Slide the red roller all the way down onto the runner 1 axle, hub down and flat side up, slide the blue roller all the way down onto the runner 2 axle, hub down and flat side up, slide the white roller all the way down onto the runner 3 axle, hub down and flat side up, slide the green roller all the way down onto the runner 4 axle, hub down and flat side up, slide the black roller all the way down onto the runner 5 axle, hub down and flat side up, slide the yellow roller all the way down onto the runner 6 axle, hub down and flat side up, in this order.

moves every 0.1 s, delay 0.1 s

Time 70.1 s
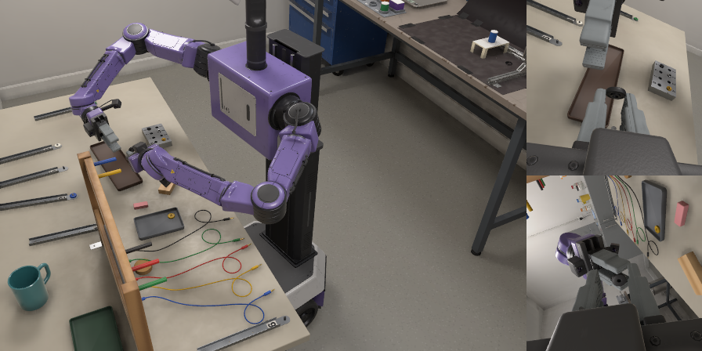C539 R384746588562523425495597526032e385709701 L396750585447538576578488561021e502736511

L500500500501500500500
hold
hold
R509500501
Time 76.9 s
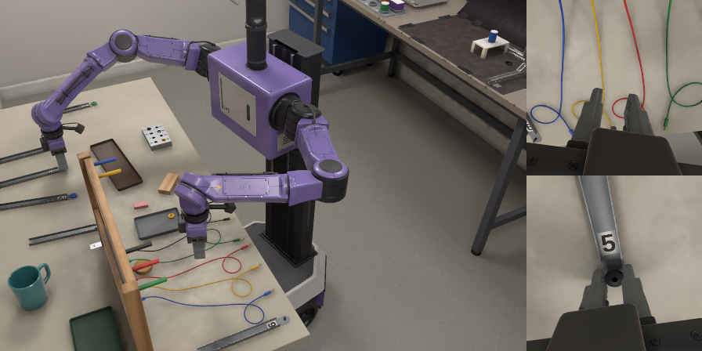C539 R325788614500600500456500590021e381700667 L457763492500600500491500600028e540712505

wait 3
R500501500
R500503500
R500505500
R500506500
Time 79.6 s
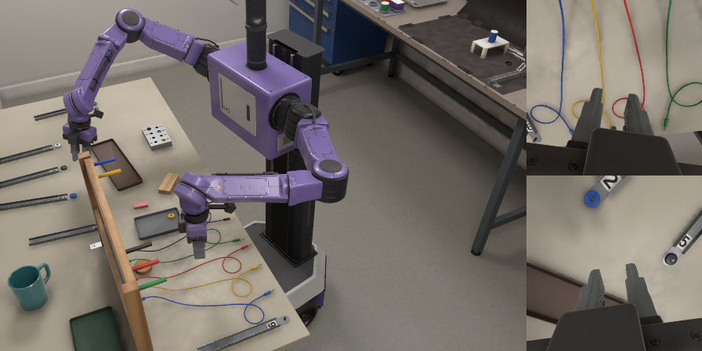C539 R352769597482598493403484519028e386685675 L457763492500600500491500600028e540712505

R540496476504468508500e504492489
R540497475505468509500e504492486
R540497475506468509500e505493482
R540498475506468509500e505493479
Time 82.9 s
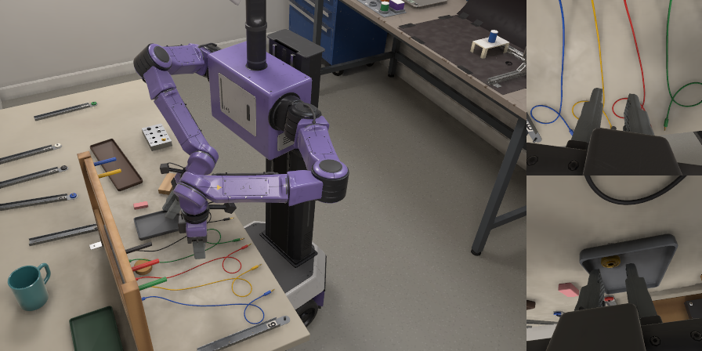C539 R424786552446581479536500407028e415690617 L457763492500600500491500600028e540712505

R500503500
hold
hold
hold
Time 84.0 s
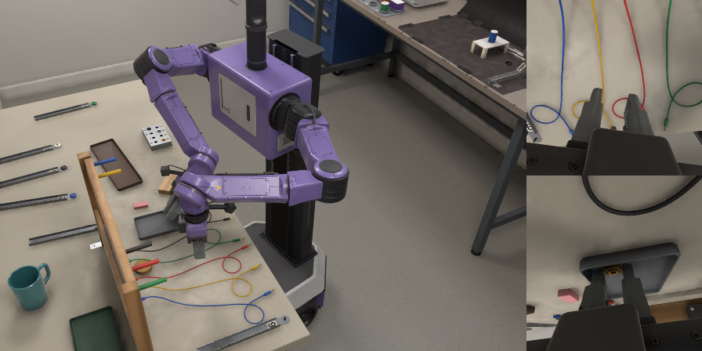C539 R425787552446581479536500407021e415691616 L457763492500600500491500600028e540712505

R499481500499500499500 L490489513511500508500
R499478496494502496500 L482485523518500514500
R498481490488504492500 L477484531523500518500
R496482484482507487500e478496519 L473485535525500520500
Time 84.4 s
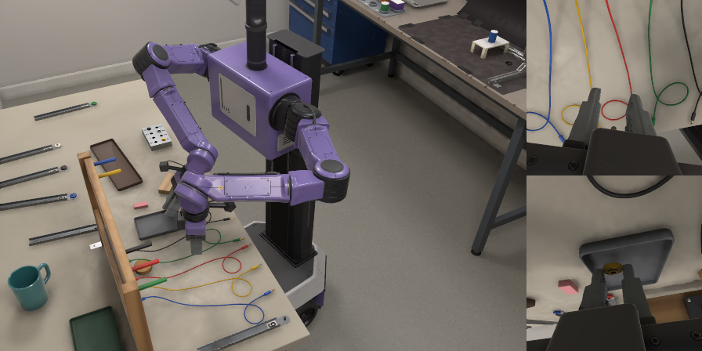C539 R424783551447582478536498407021e414688618 L454760496492599511492488599032e541712505

R494480479477508482500e471499525 L471486536526500521500
R492478476475510478500e467503529 L470487537526500521500
R491477477474510477500e467506531 L470488538527500521500
R490475479475510475500e466510533 L471488538527500521500
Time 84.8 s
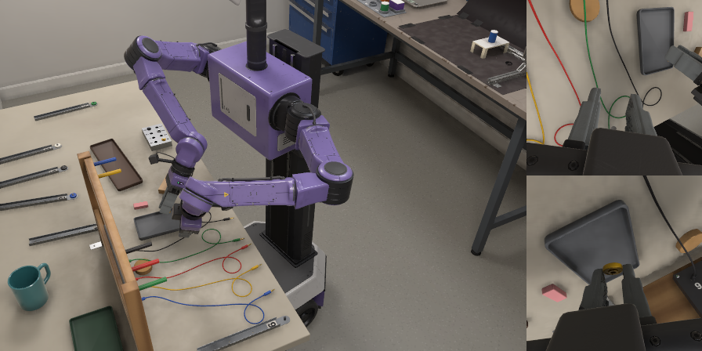C539 R422775543463583459520464409021e402687629 L442755510466583544500454589032e543715505

R489474483477509474500e466512537 L471489537527500521500
R487471491479508472500e467513542 L471489537527500521500
R487471500480508471500e467515549 L470489538527500521500
R489471510481508470500e469518554 L470487538527500522500
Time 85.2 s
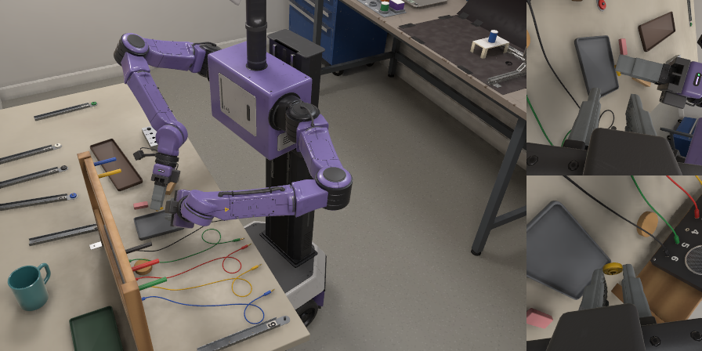C539 R419766538480579441497440420021e393690639 L433751522450558565513432572032e542719505

R492473518483507469500 L471486537526500521500
R494475523485506468500 L474486533524499519500
R496477525486505467500 L478486528522499517500
R498480524488504469500 L484488521518499514500
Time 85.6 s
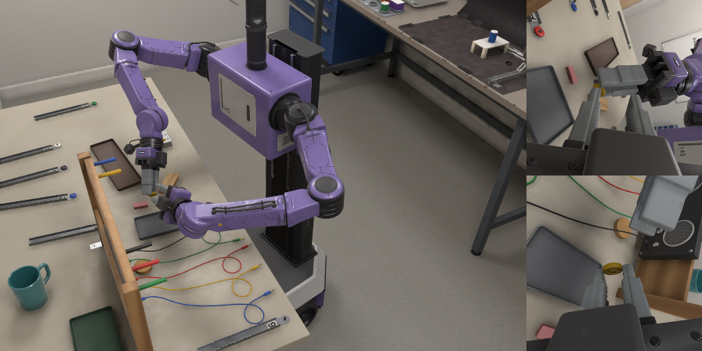C539 R415755544505566425461432438021e382699664 L422746536440517578535418545032e537728505

R499483521491502472500 L488489515513500510500
R500487517494501478500 L494493508507500506500
R501490512496501484500 L498496503
R501495506498500491500
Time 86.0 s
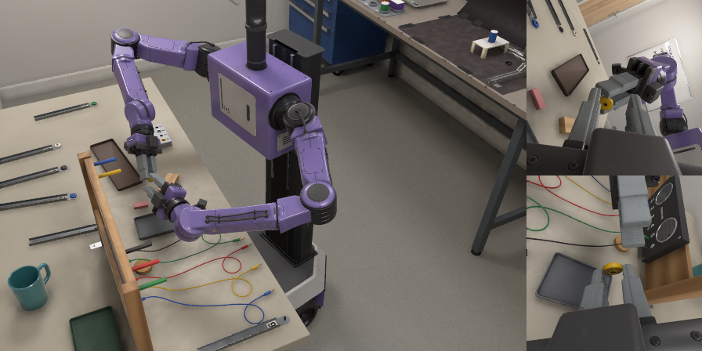C539 R415749552521552418438442447021e380703677 L418742541439499579544417533032e535731505

R501498502
Re499505501
hold
hold
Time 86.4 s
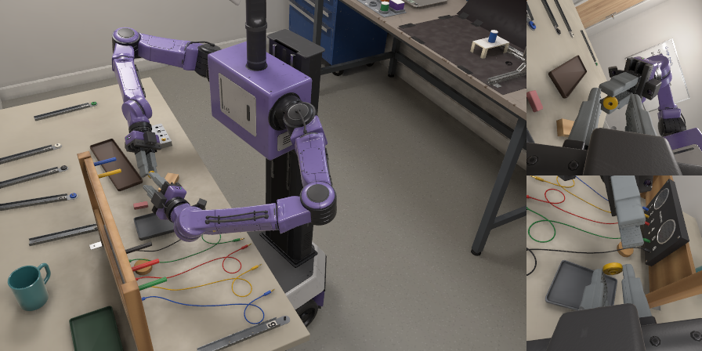C539 R415748553524550417435445448021e380704678 L418742541439498579544417533032e535731505

hold
L501504509
L502508516e503507502
L502511522
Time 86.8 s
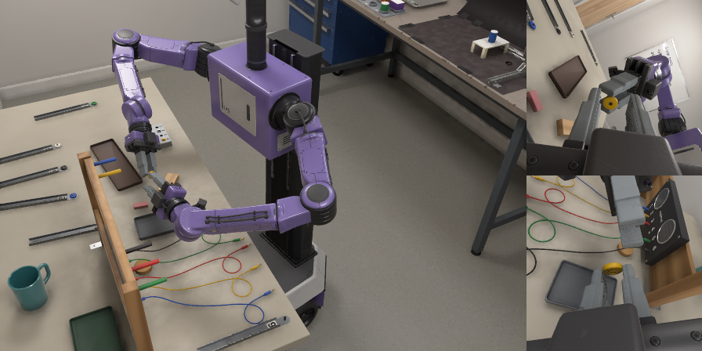C539 R415748553524550417435445448021e380704678 L418742542439498579544417533032e535732506

L501510521
L499507518
L497504515
L496502511501500500500
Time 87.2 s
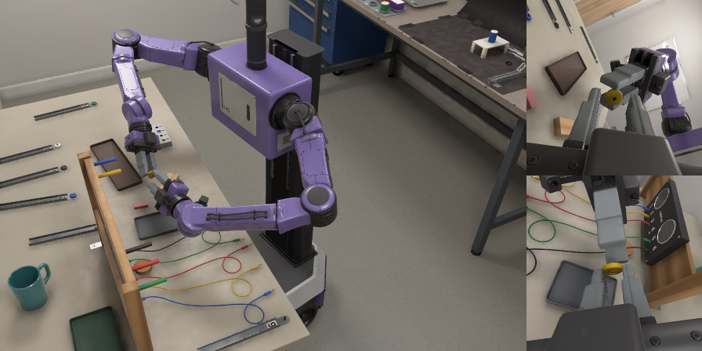C539 R415748553524550417435445448021e380704678 L418746549439498579544417533032e535734506

L496500508
L496500504
L497500503
hold
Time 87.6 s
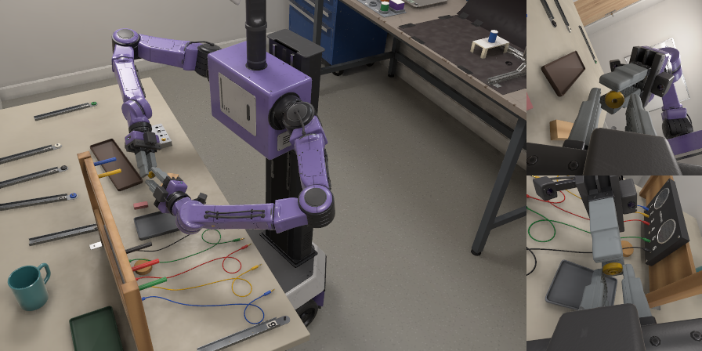C539 R415748553524550417435445448021e380704678 L417746552439498579544416532032e534735506

hold
L500499501
L500499501500500500481
hold
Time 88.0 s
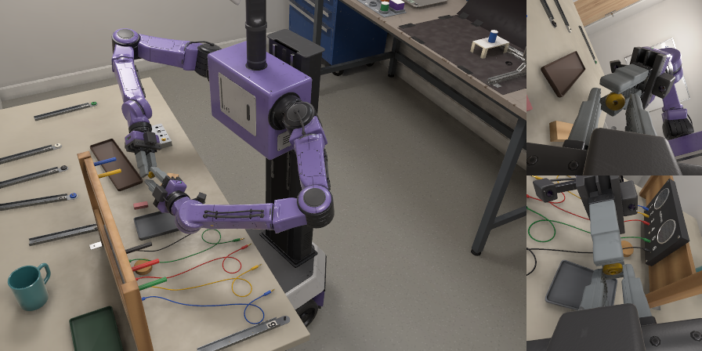C539 R415748553524550417435445448021e380704678 L417746553439498579544416532029e533735506

hold
hold
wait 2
R500499501499500500510
R500499501499500500507
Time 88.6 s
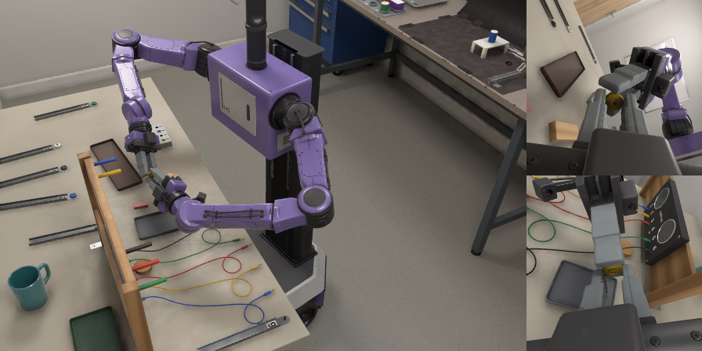C539 R415748553524550417435445448021e380704678 L417746553439498579544416532021e533735506

R500500500 L500500500
hold
R496500506 L505500494
R487500517 L514500483
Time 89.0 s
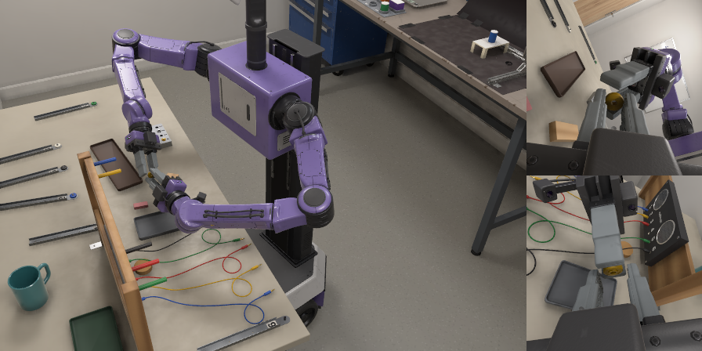C539 R415748553524550417435445448028e380704679 L417746553439498579544416532021e534735506

R481499526 L521504474498500498500
R480499527 L525511472495500494500
R479500528 L530517469491500489500
R474500532 L539520461487500484500
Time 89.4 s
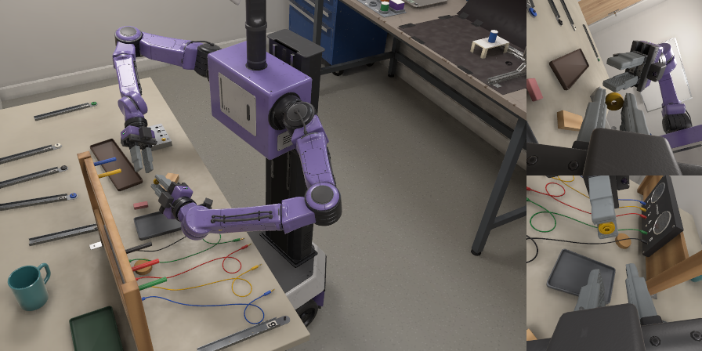C539 R410748560524550417435445448028e381706687 L423748546438501579542416534021e539732506

R472500536 L547520453484499481500
R473500536 L552518449482499480500
R477500530 L553516447482499480500
R482501522 L554514446482499479500
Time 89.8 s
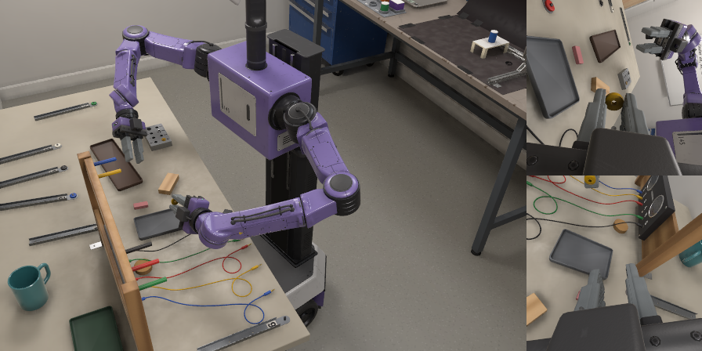C539 R399748574524550417435444448028e386712704 L440755528441531574521417552021e554722509

R488501513 L553514446482498479500
R494501507 L554513445482497479500
L554512446482497479500
L554511446481497480500
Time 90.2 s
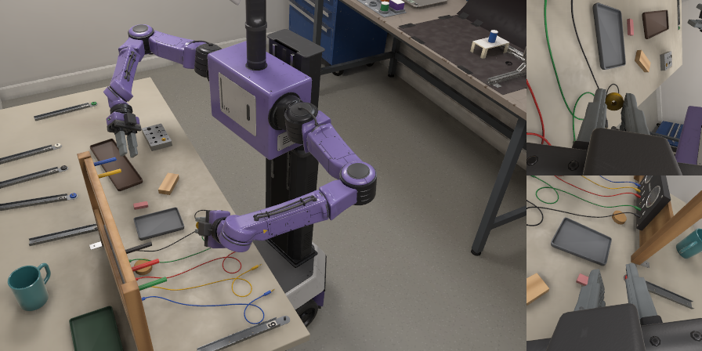C539 R395748578524550417435445448028e388713708 L460760508450560563500428569021e562718512

L554511446481496480500
L554512446481496480500
L554512446481495480500
L553512446481495481500
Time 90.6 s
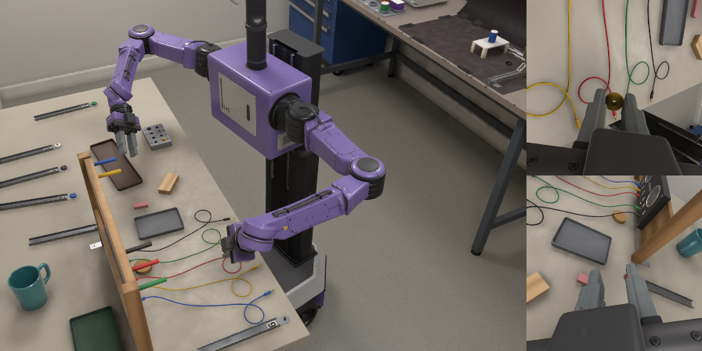C539 R395748579524550417435445448028e388713708 L477764492463580547483445581021e566717514

L553513446480495481500
L553515446480495481500
L550517449480495482500
L545519455482495485500
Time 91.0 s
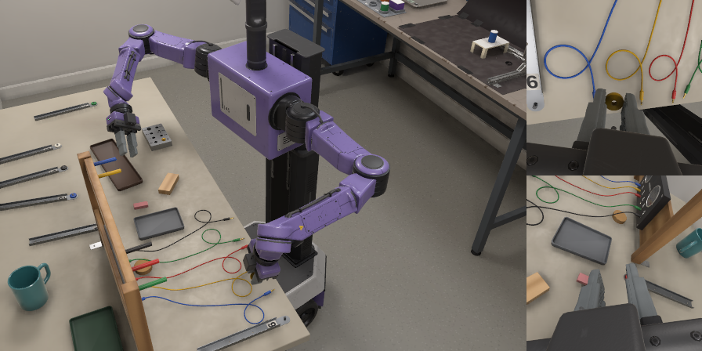C539 R395748579524550417435445448028e388713708 L498769470483596522466474591021e568717516

L536520464484496488500
L526520474488497490500
L516516483491498493500
L508511491
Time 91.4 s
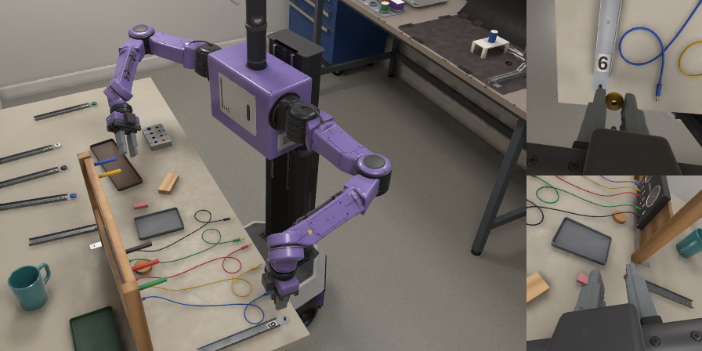C539 R395748579524550417435445448028e388713708 L510776458497600504460495591021e569717517

L503506496497500498500
hold
hold
hold
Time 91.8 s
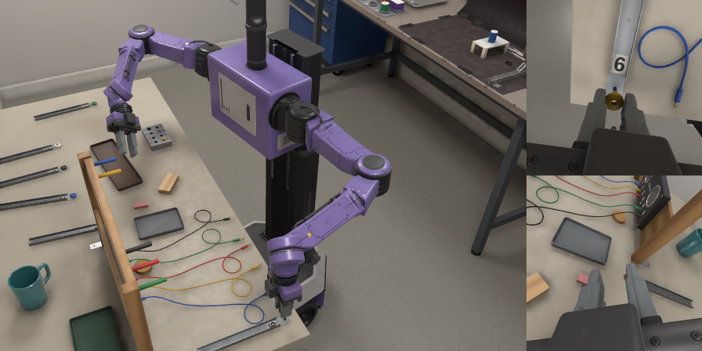C539 R395748579524550417435445448028e388713708 L512779456500600500459500591021e569717517

L502506502
L504512504
L505517505
L503517504
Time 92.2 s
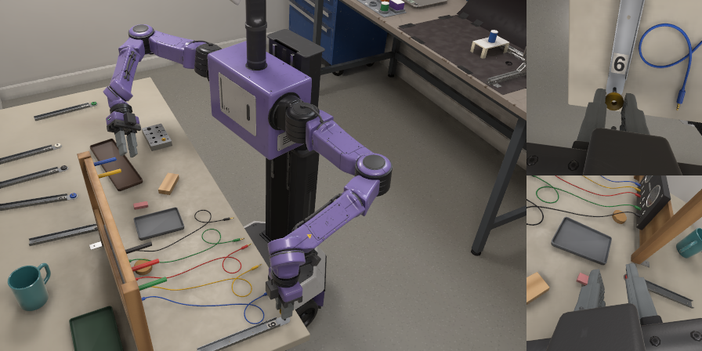C539 R395748579524550417435445448028e388713708 L512781457500600500459500591021e570717517

L501514502
L500511501
L500507500
L500505500
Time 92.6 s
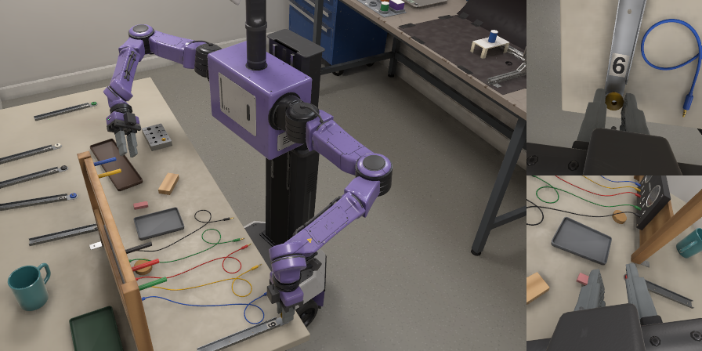C539 R395748578524550417435445448028e388713708 L513786458500600500459500591021e570718518

L500503500
L500503500
R500500499
hold
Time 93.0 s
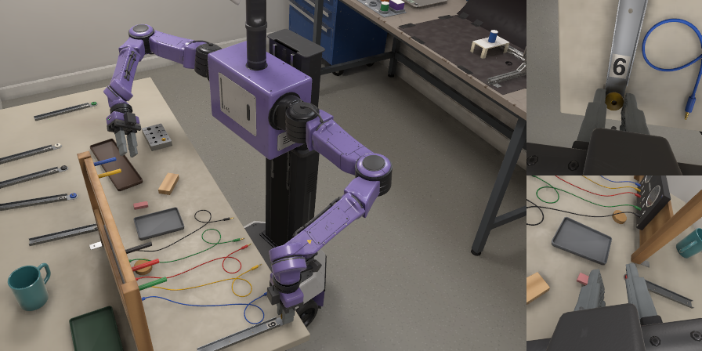C539 R395748578524550417435445448028e388713708 L513788458500600500459500591021e570718517

hold
hold
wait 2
L500501500
L500504500
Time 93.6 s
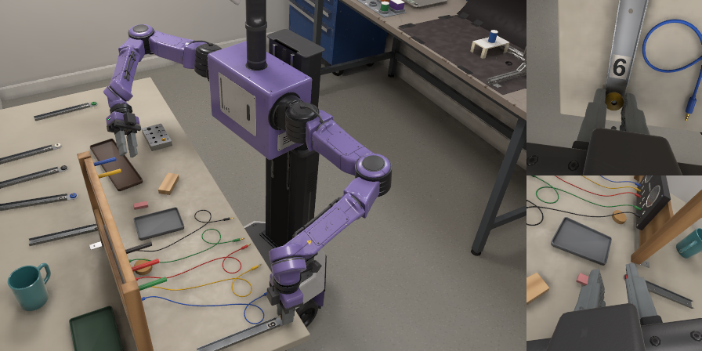C539 R395748578524550417435445448028e387713708 L513788458500600500459500591021e570718517

L500506500
L500507500
L500506500
hold
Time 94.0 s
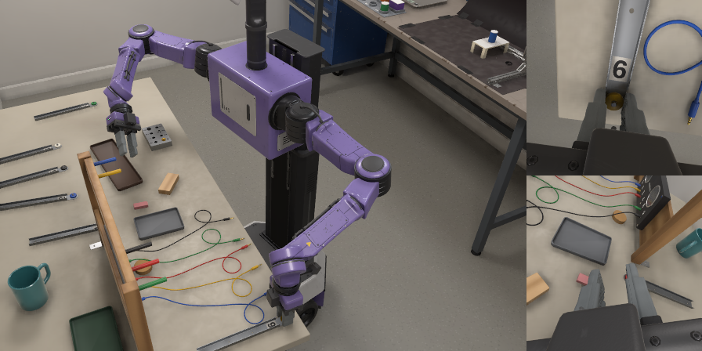C539 R395748578524550417435445448028e387713708 L513789458500600500459500591021e570718517

hold
hold
L500501499
hold
hold
hold
L500500500
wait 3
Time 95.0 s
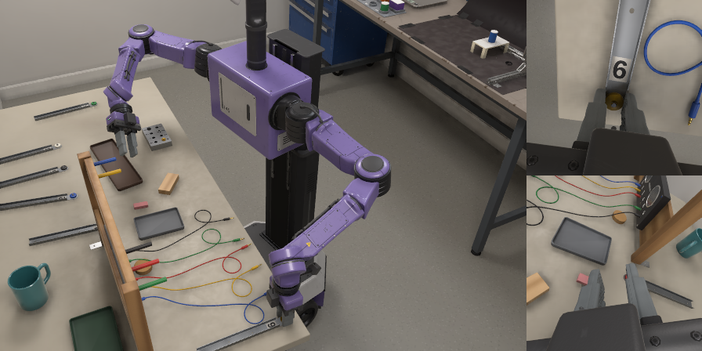C539 R395748578524550417435445448028e387713708 L513789458500600500459500591021e570718517

hold
L500500500500500500510
L500500500500500500507
hold
hold
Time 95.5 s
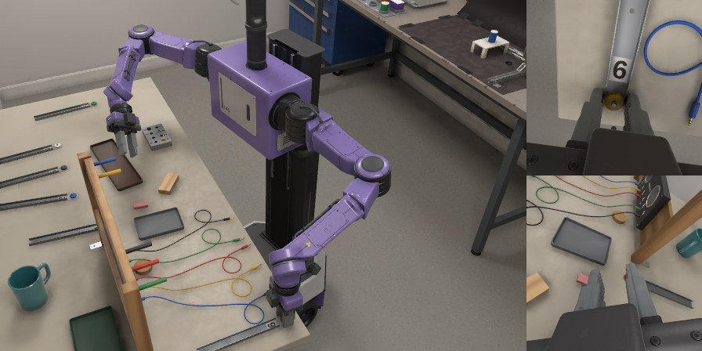C539 R395748578524550417435445448028e387713708 L513790458500600500459500591028e570718517

L500496500
L500488501
L501479501500500500532
L503471503
